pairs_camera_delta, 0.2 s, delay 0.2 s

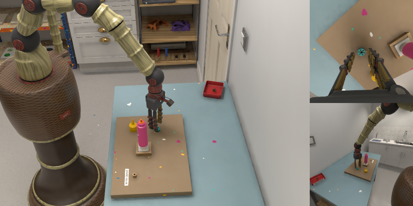R 9 97 1732, 3 76 65, -53 56 -64, 44. Base. Camera 1275, -4 -76 -65

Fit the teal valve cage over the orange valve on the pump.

position x=+1 y=+16 z=+13 grip=-19 | base forward=+0 left=+0 turn_left=+0.0
